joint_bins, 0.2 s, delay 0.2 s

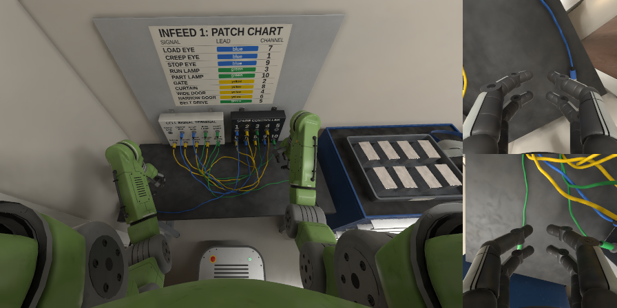R joints 6 4 28 84 111 159 82, 497 -239 121, -1 1 -100, 92 39 0, 19, tips 19 -17 147, 18 18 147, -18 18 147, -18 -18 147. L joints 23 -26 55 81 124 144 64, 390 328 100, -1 -1 -100, -81 58 0, 19, tips 18 17 147, 18 -18 147, -18 -18 147, -18 18 147. Torso joints 836. Base. Head 0 57. Camera 103 0 809, 54 0 -84, 0 -100 0

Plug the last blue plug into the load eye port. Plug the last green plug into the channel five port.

142 131 110 130 150 100 158 39 128 128 128 128 128 128 128 128 128 128 128 128 141 122 117 137 136 116 139 39 128 128 128 128 128 128 128 128 128 128 128 128 128 128 128 128 128 128
